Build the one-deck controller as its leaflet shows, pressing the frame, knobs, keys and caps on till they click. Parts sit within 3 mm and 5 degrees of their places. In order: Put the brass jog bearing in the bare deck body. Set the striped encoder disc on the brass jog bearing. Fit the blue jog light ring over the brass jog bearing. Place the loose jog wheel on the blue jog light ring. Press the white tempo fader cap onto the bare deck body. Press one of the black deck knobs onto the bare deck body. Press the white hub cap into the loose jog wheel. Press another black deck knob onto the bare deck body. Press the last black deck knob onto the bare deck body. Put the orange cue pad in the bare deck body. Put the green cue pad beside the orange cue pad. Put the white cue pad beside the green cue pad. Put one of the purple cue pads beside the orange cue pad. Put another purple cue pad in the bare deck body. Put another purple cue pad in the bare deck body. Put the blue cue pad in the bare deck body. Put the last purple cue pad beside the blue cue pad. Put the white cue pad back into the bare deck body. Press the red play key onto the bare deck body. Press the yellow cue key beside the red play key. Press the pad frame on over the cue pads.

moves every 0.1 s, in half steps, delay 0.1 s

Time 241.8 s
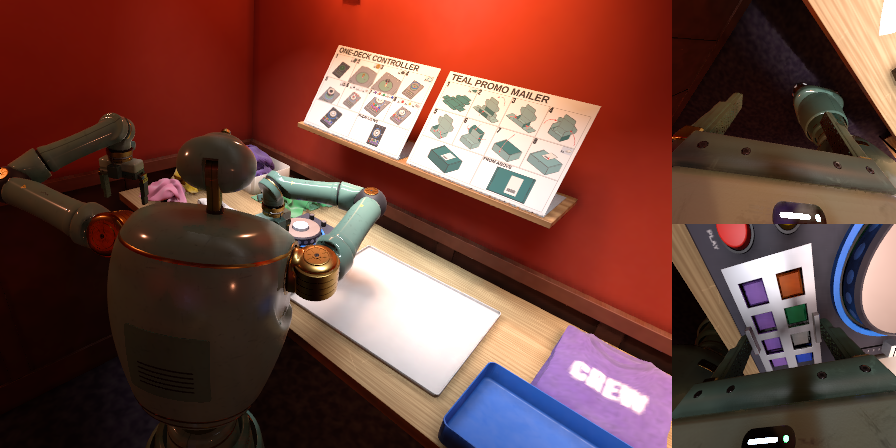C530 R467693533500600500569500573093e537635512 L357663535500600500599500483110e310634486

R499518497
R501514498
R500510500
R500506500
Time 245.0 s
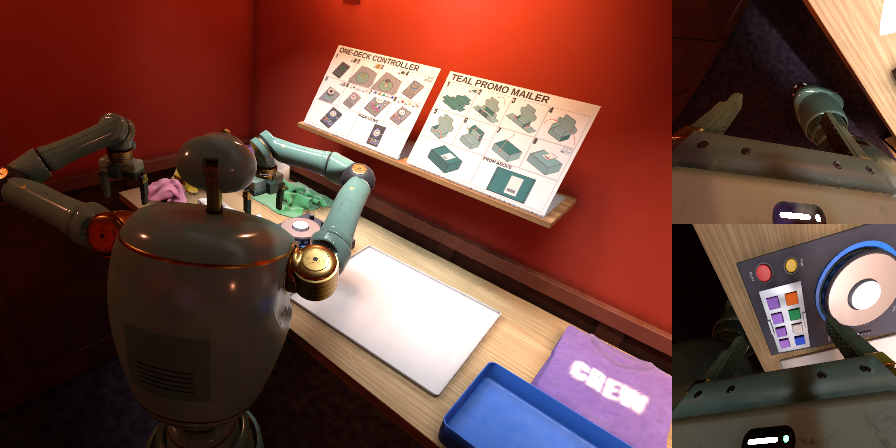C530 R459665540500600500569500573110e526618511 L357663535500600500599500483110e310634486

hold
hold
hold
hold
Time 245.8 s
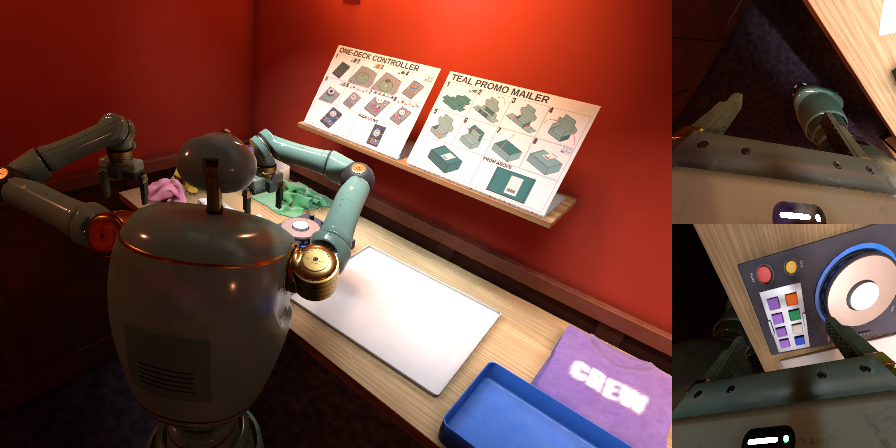C530 R459665540500600501569500573110e525617511 L357663535500600500599500483110e310634486

done
